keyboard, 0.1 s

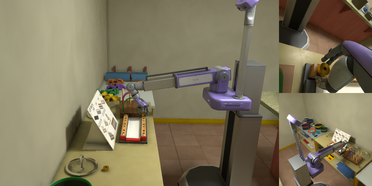R 48 757 1918, 0 100 0, 91 0 -42, 38, tips 15 21 122, 24 75 123, 6 74 122, -9 32 78, -19 32 70. Base. Camera 1659, 1 29 96, 100 -2 0

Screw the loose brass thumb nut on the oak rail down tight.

> d1 x3 thumb 0 2 0 index 0 -6 0 middle 0 -1 1
